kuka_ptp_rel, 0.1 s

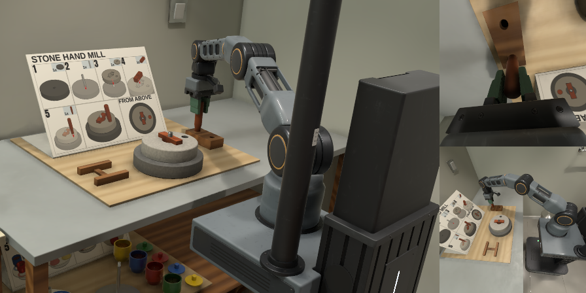R joints 21 58 46 0 76 -21, 637 -226 113, 0 0 -100, 1 100 0, 24. Torso joints 467. Base. Camera -606 943 625, 65 -67 -35, -69 -72 10

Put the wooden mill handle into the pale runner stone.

PTP_REL {A1 -0.40, A2 -2.44, A3 1.86, A4 -0.01, A5 0.62, A6 0.40}
GRIP(0.0)
